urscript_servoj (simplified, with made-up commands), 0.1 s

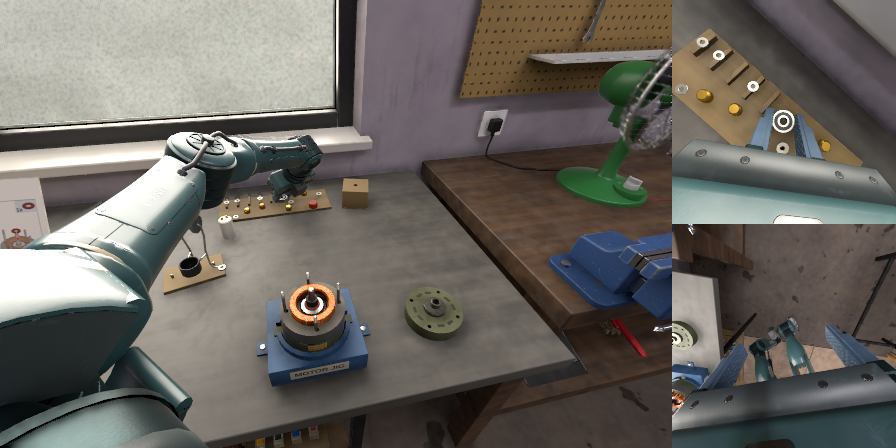R joints 109 65 -84 122 -71 105 -98, 351 -261 233, 1 0 -100, -37 -93 0, 110. L joints 86 38 -116 36 73 -64 -93, 614 571 24, 13 57 -81, 97 -23 0, 28. Torso joints 384. Base. Camera 101 48 475, 66 44 -61, 55 -83 0
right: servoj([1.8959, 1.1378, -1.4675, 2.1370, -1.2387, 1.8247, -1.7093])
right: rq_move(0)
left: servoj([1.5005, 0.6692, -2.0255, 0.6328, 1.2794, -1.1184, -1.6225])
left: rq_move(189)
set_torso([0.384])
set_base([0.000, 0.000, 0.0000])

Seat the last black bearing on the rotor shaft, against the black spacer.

right: servoj([1.8960, 1.1389, -1.4673, 2.1379, -1.2386, 1.8246, -1.7095])
left: servoj([1.5688, 0.7026, -2.0250, 0.7236, 1.2564, -1.2006, -1.5721])
left: rq_move(255)
